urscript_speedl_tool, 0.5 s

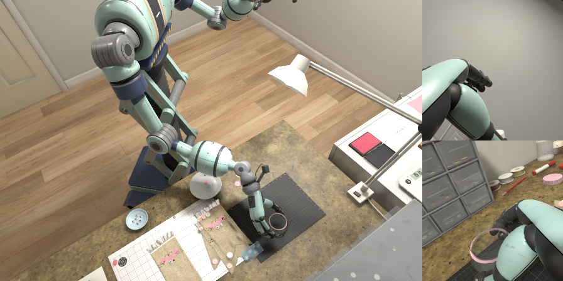R 142 990 383, 72 63 -29, -36 -2 -93, 63, tips 15 10 125, 21 87 125, 4 89 125, -12 86 122. L 155 489 924, -15 -5 -99, -91 39 12, 96, tips 15 12 123, 21 -106 124, 4 -106 125, -13 -107 122. Camera 1044, -7 79 60, 100 9 0

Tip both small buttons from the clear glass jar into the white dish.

speedl(in_tool([0.000, 0.000, 0.001, 0.00, 0.00, 0.00]), a=5) # right
rq_move(78) # right
set_thumb([-0.001, -0.062, 0.010]) # right
set_index([0.002, 0.039, 0.002]) # right
set_middle([0.000, 0.021, 0.002]) # right
set_ring([-0.002, 0.015, 0.000]) # right
speedl(in_tool([0.000, 0.000, 0.000, 0.00, 0.00, 0.00]), a=5) # left
rq_move(0) # left
set_thumb([0.000, 0.000, 0.000]) # left
set_index([0.000, 0.000, 0.000]) # left
set_middle([0.000, 0.000, 0.000]) # left
set_ring([0.000, 0.000, 0.000]) # left
